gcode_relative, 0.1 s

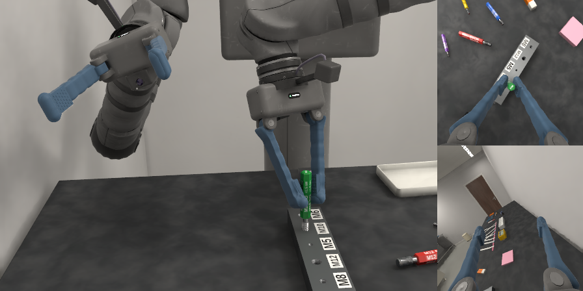R 636 -242 271, 100 0 -7, -2 -94 -34, 124. L 518 -10 77, 35 20 -91, 50 -87 1, 11. Camera 1231 -57 421, -93 -9 -35, -8 100 -4

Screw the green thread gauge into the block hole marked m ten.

T1 G91 G1 X0.0 Y0.1 Z0.0
T2 G91 G1 X-0.2 Y-0.5 Z-0.1 A-0.1 B0.0 C-11.9 S0.2
